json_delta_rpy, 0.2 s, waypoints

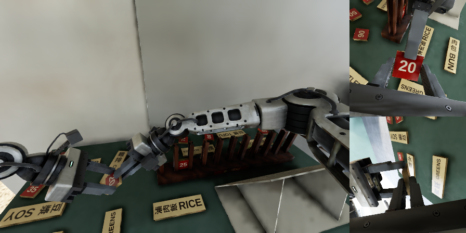R 395 77 166, -14 82 -56, 10 -55 -83, 9. L 389 107 159, 13 -71 -70, -98 -18 0, 51. Base. Camera 128 -19 499, 84 -18 -51, -21 -98 0

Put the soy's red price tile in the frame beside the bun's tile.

{"right": {"position": {"x": -0.1, "y": -0.1, "z": 0.0}, "grip": 0.00}, "left": {"rotation": {"roll": -0.1, "pitch": -0.4, "yaw": 0.0}, "grip": 0.55}, "base": {"forward": -0.2, "left": 0.1, "turn_left": 0.0}}
